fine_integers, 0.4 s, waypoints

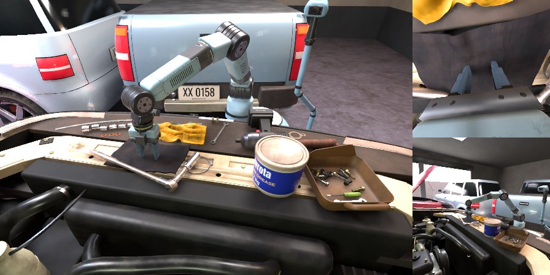R 869 308 15, 0 0 -100, -75 66 0, 46. Camera 1042 972 562, -44 -68 -59, -84 55 -1
86853,30767,1548,12999,-28576,-3,4561

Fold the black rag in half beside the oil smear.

86804,30764,1067,13135,-28552,-4,3562
